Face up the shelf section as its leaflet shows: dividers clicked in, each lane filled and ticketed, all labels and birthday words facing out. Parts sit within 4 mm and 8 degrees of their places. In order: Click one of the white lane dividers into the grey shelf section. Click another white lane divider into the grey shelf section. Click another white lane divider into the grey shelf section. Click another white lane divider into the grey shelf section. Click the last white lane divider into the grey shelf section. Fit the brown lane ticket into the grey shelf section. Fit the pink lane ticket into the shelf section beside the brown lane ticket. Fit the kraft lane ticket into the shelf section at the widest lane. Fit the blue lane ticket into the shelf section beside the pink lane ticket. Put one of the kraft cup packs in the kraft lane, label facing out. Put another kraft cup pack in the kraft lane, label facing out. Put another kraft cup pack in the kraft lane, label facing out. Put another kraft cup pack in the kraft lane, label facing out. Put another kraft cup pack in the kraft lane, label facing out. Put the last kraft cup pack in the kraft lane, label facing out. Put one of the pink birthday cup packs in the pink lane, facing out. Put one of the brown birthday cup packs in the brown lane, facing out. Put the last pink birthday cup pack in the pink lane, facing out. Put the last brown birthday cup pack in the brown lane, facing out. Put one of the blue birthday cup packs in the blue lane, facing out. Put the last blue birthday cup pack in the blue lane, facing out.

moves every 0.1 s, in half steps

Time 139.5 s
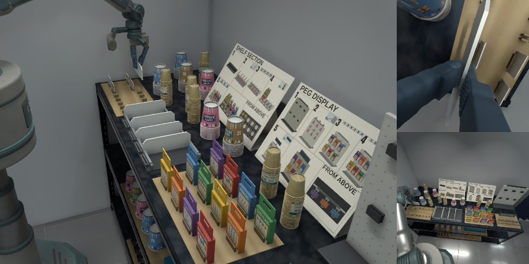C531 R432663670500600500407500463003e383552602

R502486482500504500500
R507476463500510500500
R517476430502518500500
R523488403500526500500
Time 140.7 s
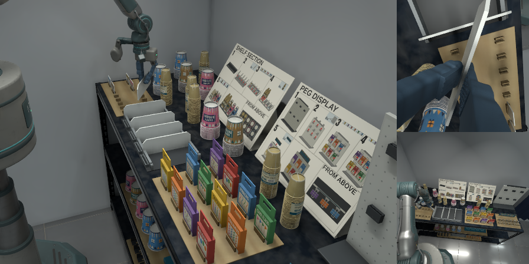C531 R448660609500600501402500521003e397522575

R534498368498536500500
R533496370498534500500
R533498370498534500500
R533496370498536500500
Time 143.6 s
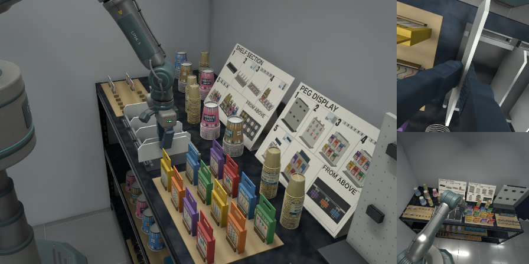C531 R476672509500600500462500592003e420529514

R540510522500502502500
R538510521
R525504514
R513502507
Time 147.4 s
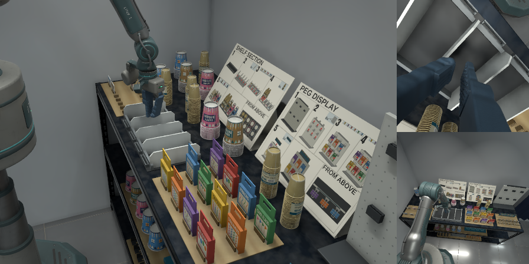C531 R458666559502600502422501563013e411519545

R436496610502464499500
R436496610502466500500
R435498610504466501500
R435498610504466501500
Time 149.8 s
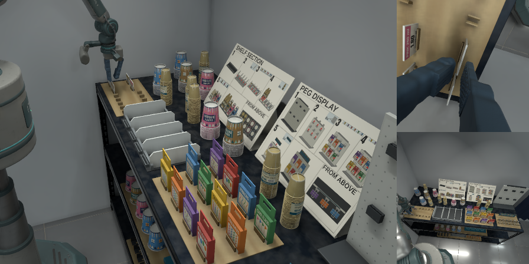C531 R404673657496599510408500462013e375533601

R499522494500498500500
R501532496
R500534498
R499528498
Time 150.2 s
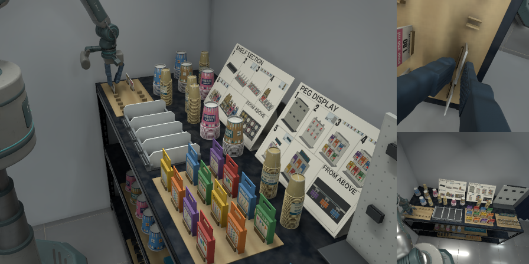C531 R404680656496599510408500461013e376538603

R500516498
R504508499
R506502499
R502500499
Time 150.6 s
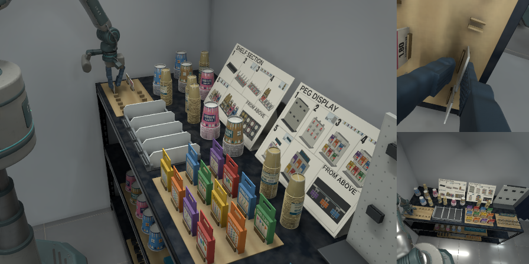C531 R405683656496599510408500461013e377540603

hold
R499496498500500500487
hold
hold
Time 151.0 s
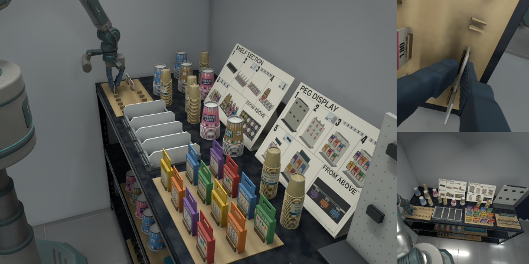C531 R405683656496599509408500461003e377540603

hold
hold
R499484498
R499468498
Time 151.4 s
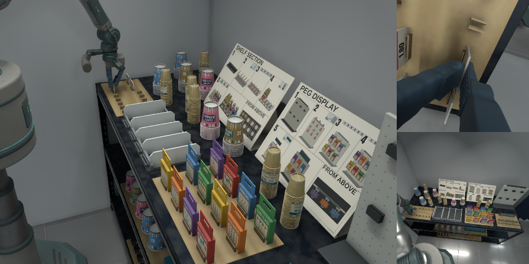C531 R405682656496599509408500461002e377540603

R499444498
R499428498
R499432498
R500452498
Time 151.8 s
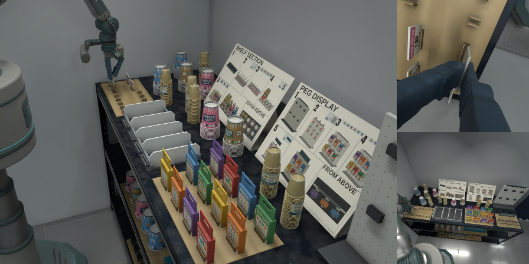C531 R405670657496599510408501461002e375530600

R499476496
hold
hold
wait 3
R499496496
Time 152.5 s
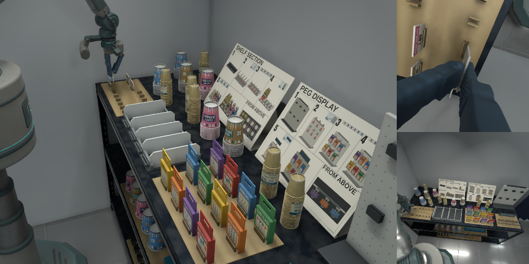C531 R405667656496599510408500461002e374528599

hold
R501496496
hold
hold
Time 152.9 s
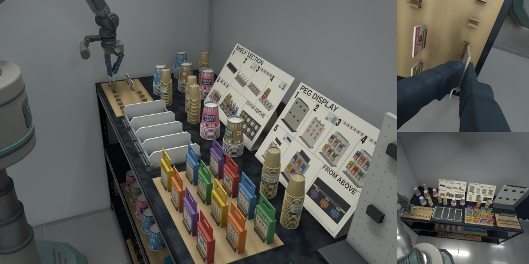C531 R405667656496599510408500461002e375528599

R502490482
R509482463
R522484433
R533492407
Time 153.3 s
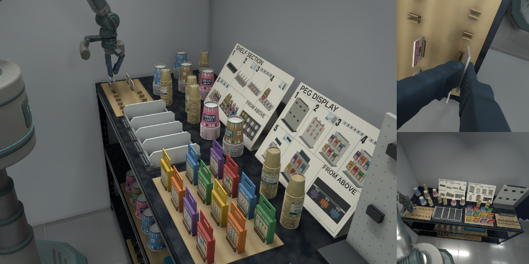C531 R408665647496599510408500461002e376524596

R540498386500502502500
R542496376
R543496373
R543496373
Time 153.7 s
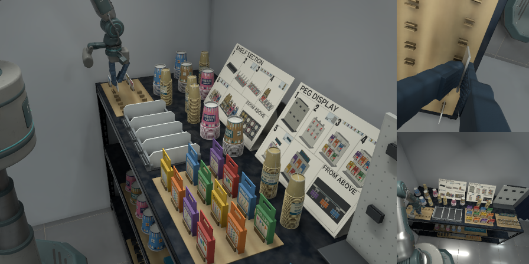C531 R417665622495599510408500461002e385518584

R543498373
R543498371496500501500
R543498371
R543498373
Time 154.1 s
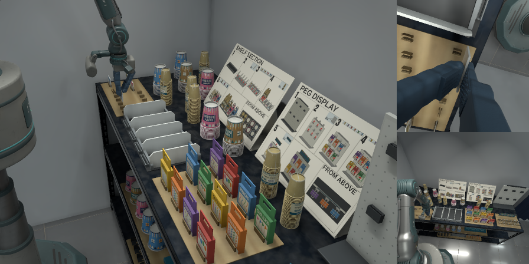C531 R426665596495599509408499461002e395514570

R543498373
R545498373
R545498371
R543498374498502501500
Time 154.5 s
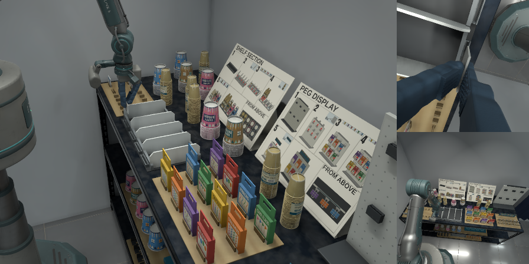C531 R435665571495599509408499462002e403512554

R538500386
R533506405
R522526435
R512542466
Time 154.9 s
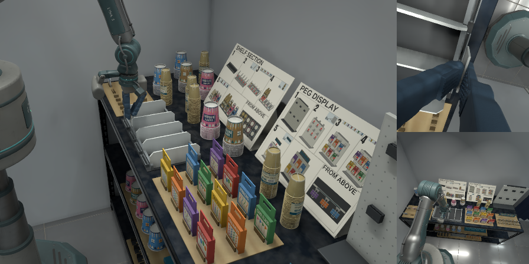C531 R441668553494599509407498462002e409514541

R503546488
R500536498
R498520500
hold
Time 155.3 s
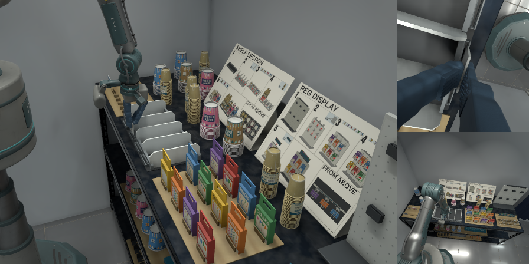C531 R441675552494599508407498462002e413521541

hold
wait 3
R497498503
hold
hold
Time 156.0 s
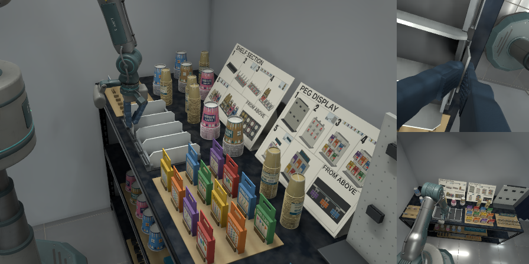C531 R441675553494599508407498462002e413521541

hold
R496512499499500498500
R496524501
R496528501499498498500
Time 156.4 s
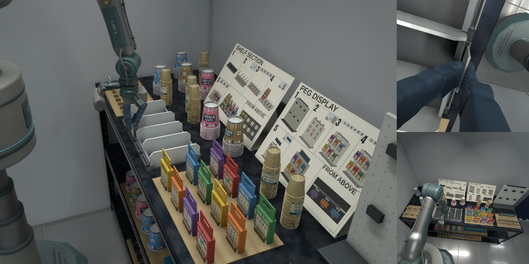C531 R441678553495600507407498462002e414523542

R500522502
R498518500
R498514500
R498510500
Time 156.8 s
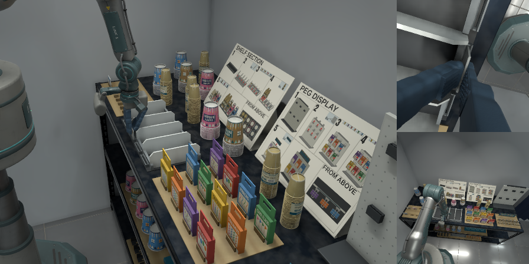C531 R441683553496600507408499462002e416527543

R498506500
hold
hold
R498500500500500500510
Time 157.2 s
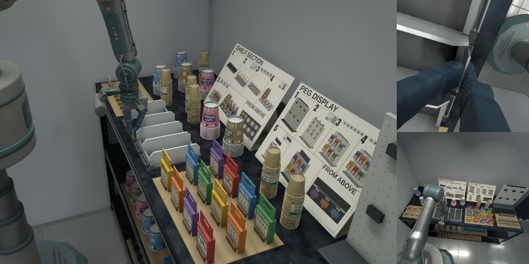C531 R441683553496600507408499462002e416527543

R498500500500500500506
hold
hold
hold
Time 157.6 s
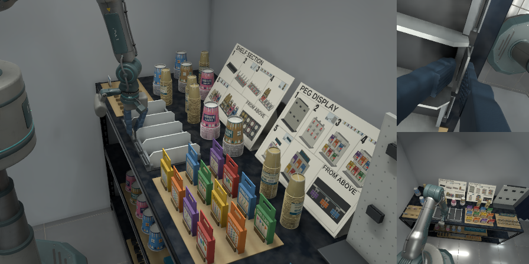C531 R441683553496600507408499462012e416528543

hold
R496488501
R494474499
R494452501
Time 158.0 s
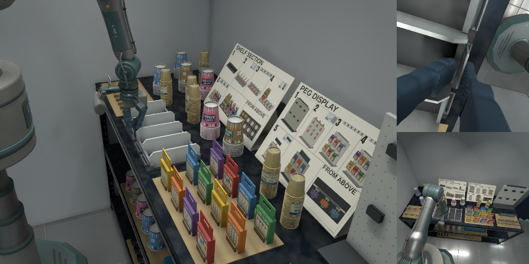C531 R440680553496600507408499462012e415526542

R495430503
R495424519
R490440541
R487466571
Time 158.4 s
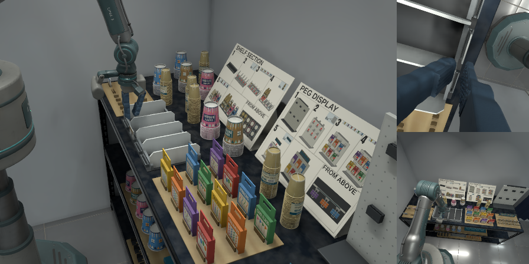C531 R439667558496600507408499462012e409515544

R484486599
R482494619
R478498626
R478498626502500500500
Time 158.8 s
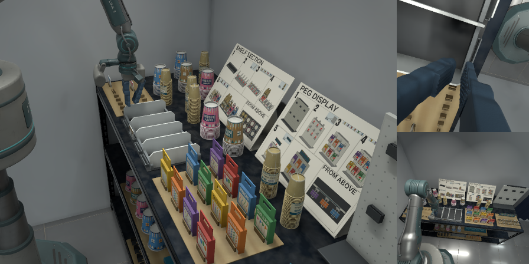C531 R436667582496600507408498462012e403515558

R478498626
R480496627
R480498627
R482498625504500499500
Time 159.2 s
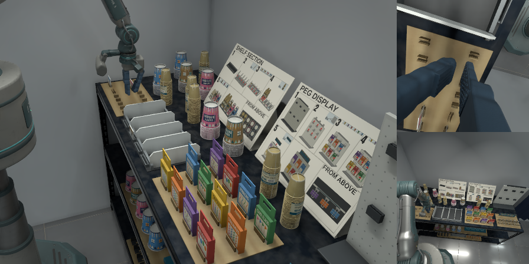C531 R432667609495600507408498462012e397519573

R482498625
R480498625504500501500
R480498625
R480498625
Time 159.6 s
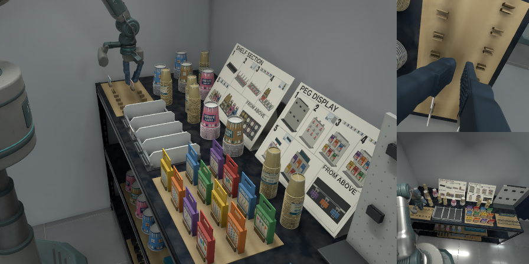C531 R429667635495600508408498462012e390526586

R482496625
R482504619
R484516609504498499500
R485528587
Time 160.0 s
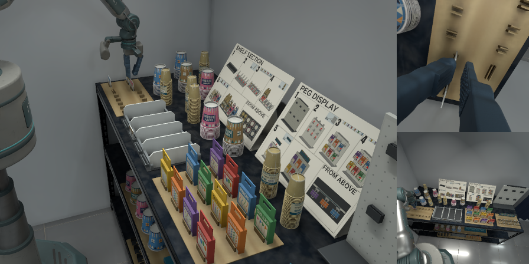C531 R425669659495600508408499461012e385538596

R490530559
R494522532
hold
R500498500
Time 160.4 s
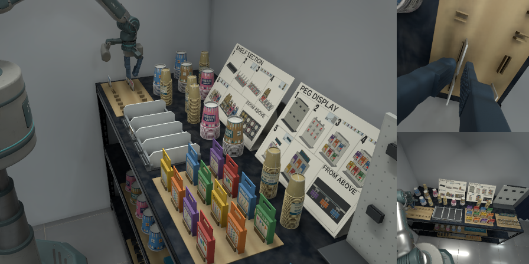C531 R424673665495599509408499461012e384547601

hold
hold
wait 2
R501498494
hold
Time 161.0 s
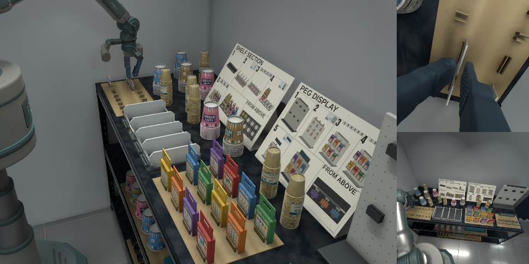C531 R425673665495599509408499461012e384546600

hold
hold
R497504497
R495514497
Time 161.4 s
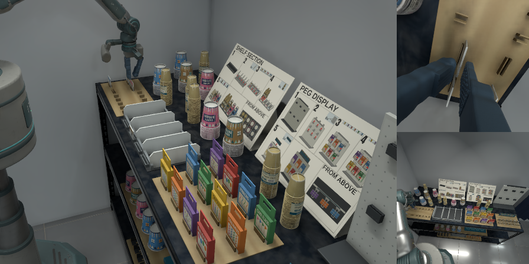C531 R425674664495599509408499461012e384547600

R497528495
R499532498
R499528498
R499520498
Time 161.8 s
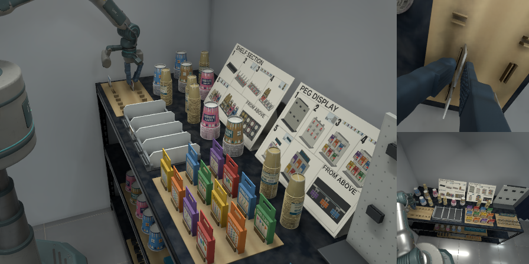C531 R424681664495599509408499461012e385552601

R502510499
R504506499
hold
R500498498
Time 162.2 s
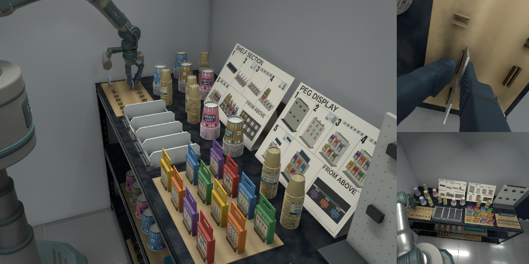C531 R425682665495599509408499461012e385554602

hold
R499496498500500500488
R499496498
hold
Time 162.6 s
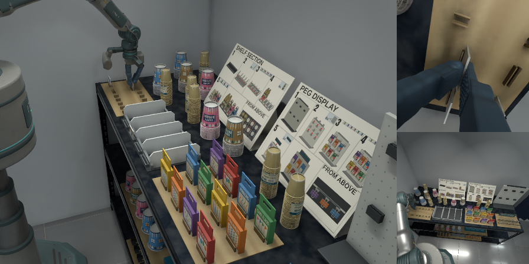C531 R425682665495599509408499461002e385554602

hold
hold
hold
R499490498
R499476498
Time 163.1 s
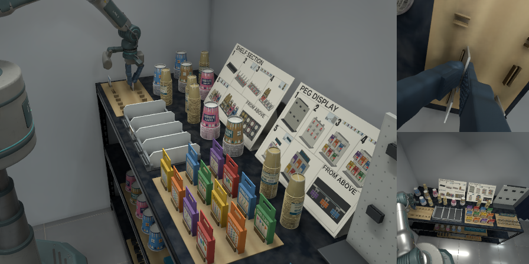C531 R425681665495599509408499461002e385554601

R499456498
R499434496
R499428496
R499440498
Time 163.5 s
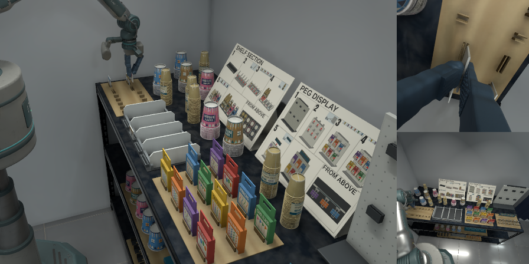C531 R425669665495599510408499461002e384545600

R499466498500500502500
R499484498
hold
hold
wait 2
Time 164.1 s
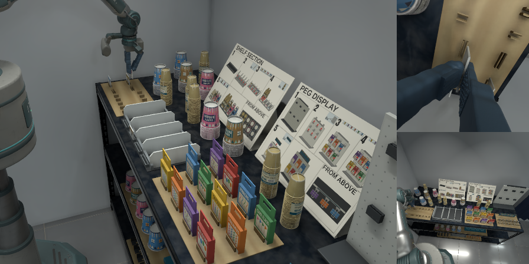C531 R425667665494599509408499461002e384542599

R502488484
R505482464
R510482432
R517490403
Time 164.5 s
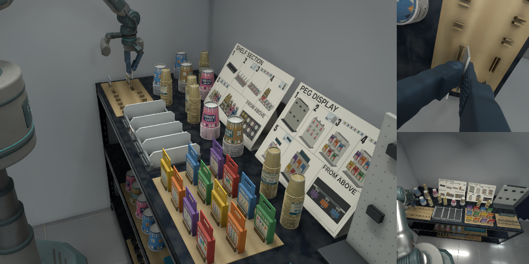C531 R426665658495599510408499461002e385536596

R522496384
R522498374
R521498369
R522496367
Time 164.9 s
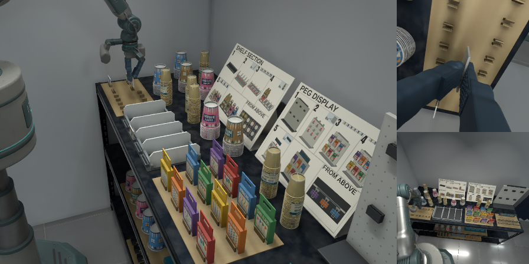C531 R431665634495599510408499461002e391526585

R524496368
R524496368498502501500
R523498370
R523498370
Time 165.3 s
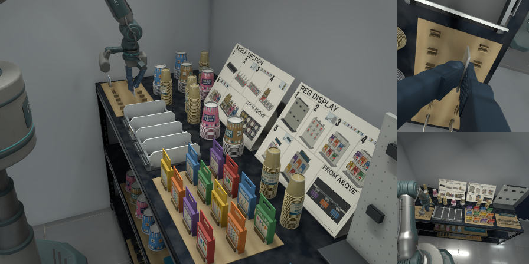C531 R436664607494599510408499461002e397519572

R523498370
R524496368
R524498368
R523498370
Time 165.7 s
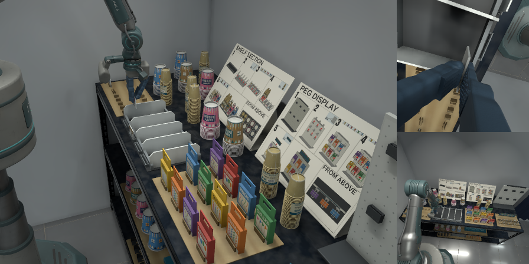C531 R440664581494599510408498461002e404515557

R523498370496500499500
R523498370
R523498370
R522498374
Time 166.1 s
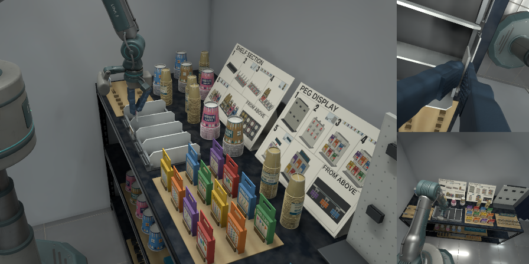C531 R445664554494599509408498461002e409514540

R519500385
R517508405
R511528437
R506546466
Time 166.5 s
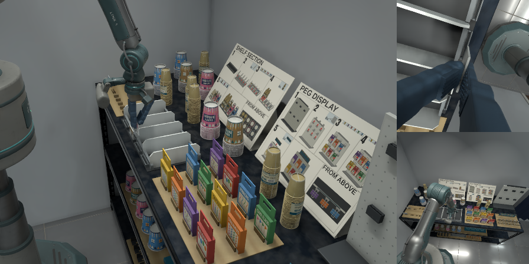C531 R449667534494599509408498461002e412516527

R500548490
R500536500
R498518501
hold
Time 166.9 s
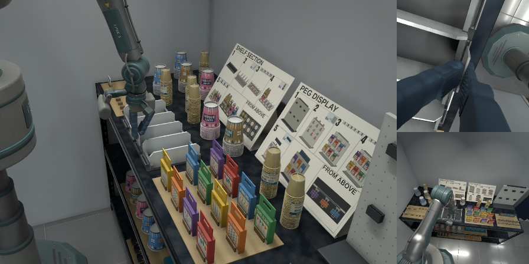C531 R449675533494600508408498461002e416522526

hold
hold
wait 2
R497498503
R497498505
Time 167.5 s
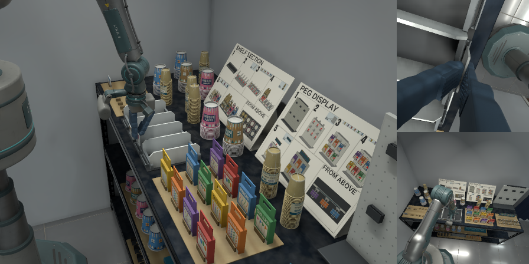C531 R449675533495600508408498462002e416522526

hold
hold
hold
R498510500500502498500
R496524499
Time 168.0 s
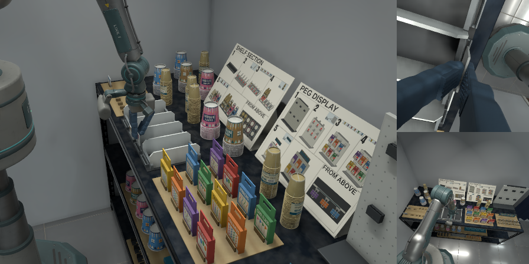C531 R449676533495600508408498462002e416523527

R496528499
R498522500
R498516500
R498514501
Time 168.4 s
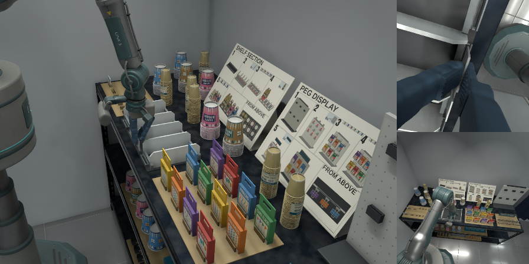C531 R449681533495600508407499462002e419527527

R498508501
R498506501
hold
hold
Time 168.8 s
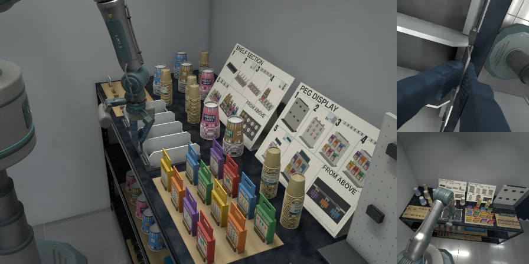C531 R449683533495600509407499462002e419529527

hold
hold
R498498501500500500510
R498498501500500500506
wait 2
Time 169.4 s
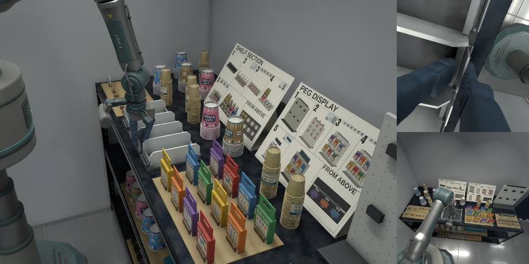C531 R449683533495600509407499462012e419529527

hold
hold
R496490499
R494476499
R493456502
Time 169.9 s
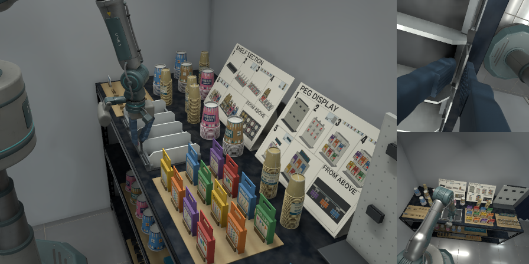C531 R448680533495600509407499462012e419527526

R493436511
R491436529
R485454554
R480478584
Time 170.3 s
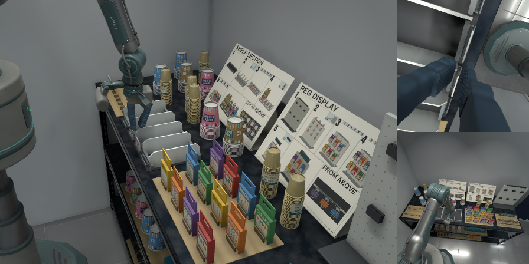C531 R447670541495600509407499462012e413518530

R476492607
R473496621
R470498624
R470498624502500499500
